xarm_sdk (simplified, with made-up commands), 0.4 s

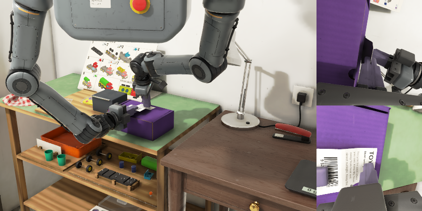R 528 60 98, 37 -2 -93, 92 -12 37, 0. L 454 99 101, 90 -43 0, 0 0 100, 0. Base. Camera -1016 -261 718, 91 16 -37, 17 -98 0
right.set_servo_cartesian([528.0, 59.7, 97.7, 158.1, -1.3, 83.4])
right.set_gripper_position(0)
left.set_servo_cartesian([454.3, 99.4, 101.0, 89.9, 0.1, 64.8])
left.set_gripper_position(3)
base.move(0.0, 0.0, 0.0)

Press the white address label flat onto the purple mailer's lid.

right.set_servo_cartesian([528.0, 59.7, 91.7, 158.1, -1.4, 83.4])
left.set_servo_cartesian([455.0, 99.1, 101.5, 90.1, 0.1, 64.8])
left.set_gripper_position(112)
base.move(0.2, 0.0, 0.0)
